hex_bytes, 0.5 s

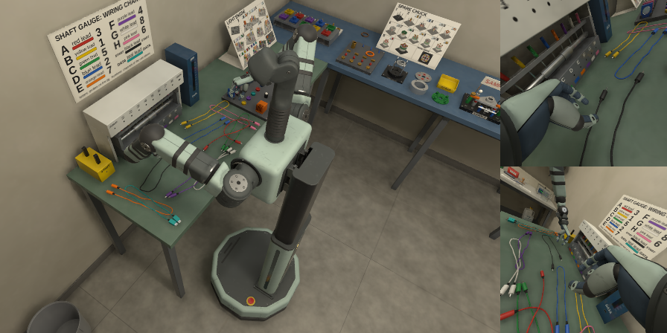R 19 1005 1190, -26 91 -33, -92 -33 -21, 14, tips 13 21 105, 13 58 105, 6 36 62, -8 34 55. L -319 1171 965, 38 91 16, 41 -1 -91, 14, tips 12 -21 105, 13 -58 105, 5 -36 62, -8 -34 55. Base. Camera 2106, 7 79 62, 100 -8 0

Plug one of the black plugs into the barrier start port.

802801800800800800D3480080080080080080080080080080080080084974B8D295F890540D4D800800800800800800800800800800800800800800800
